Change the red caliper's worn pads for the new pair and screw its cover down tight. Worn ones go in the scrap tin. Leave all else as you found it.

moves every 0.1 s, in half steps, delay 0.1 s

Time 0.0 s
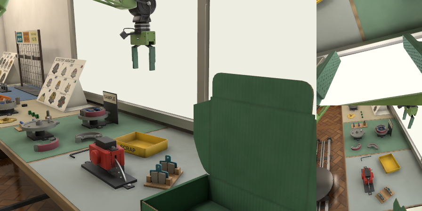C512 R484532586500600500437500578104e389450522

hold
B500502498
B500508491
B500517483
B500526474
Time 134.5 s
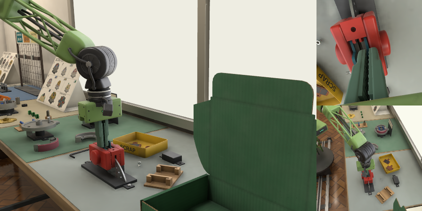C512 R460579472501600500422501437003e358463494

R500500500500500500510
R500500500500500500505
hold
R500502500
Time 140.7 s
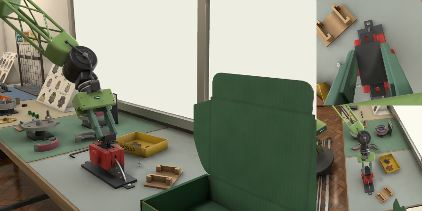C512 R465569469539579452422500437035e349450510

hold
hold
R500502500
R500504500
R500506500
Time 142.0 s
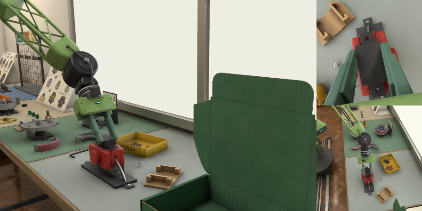C512 R465573469539578452422500437035e350452510

R500504500
hold
hold
hold
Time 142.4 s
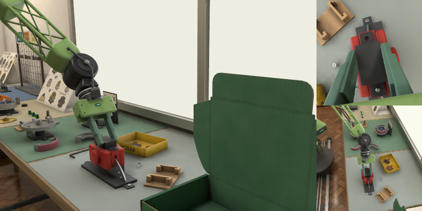C512 R465574469539579452422500437035e351452509

R500500500500500500513
hold
hold
hold
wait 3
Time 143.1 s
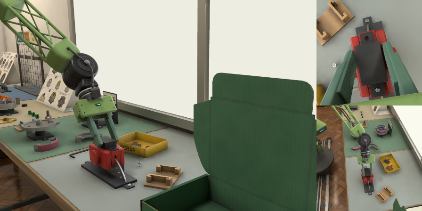C512 R465574469539578452422500437047e351452510

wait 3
R500494500
R502484501
R504466505501502503500
R513456510503504506496
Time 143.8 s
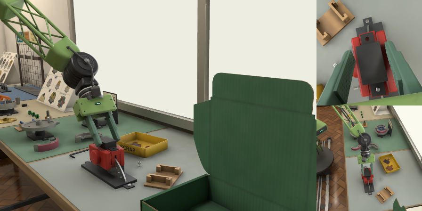C512 R465573469539578452422500437048e350452510

R530462517508506511500
R544484524512508516489
R556522536520506522500
R559554542526504524489
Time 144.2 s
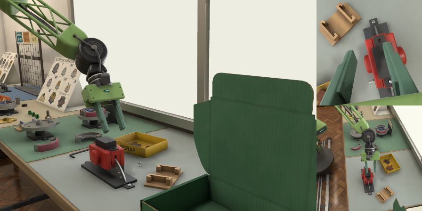C512 R471565473530584455420497440037e353454511

R555582540531500522500
R544594536534496521497
R533594528534494517500
R522584522530494512500
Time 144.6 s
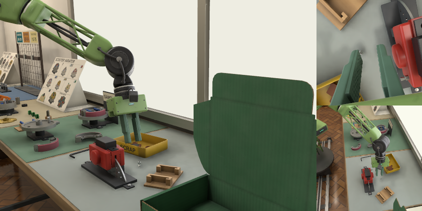C512 R482581481514596474420495440024e369472509

R512554511519496506500
R504530505
R499510502
R500502500
